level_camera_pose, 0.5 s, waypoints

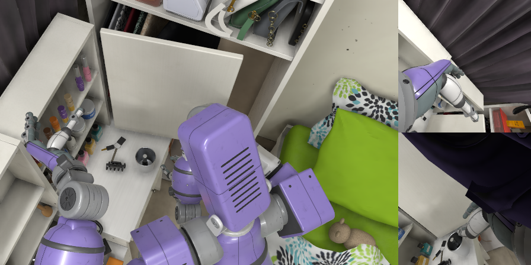R 44 1258 503, -64 52 57, 67 1 75, 15, tips 16 25 124, 15 69 126, 7 43 74, -10 40 66. L -218 773 406, 6 11 99, 93 -36 -1, 96, tips 15 12 123, 21 -106 124, 4 -106 125, -13 -107 122. Camera 1484, 10 89 44, 99 -12 0
R511814376436552557567501575015t500500500i500500500m500500500r500500500 L445693351506511599593464499096t500500500i500500500m500500500r500500500

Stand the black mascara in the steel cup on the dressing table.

done
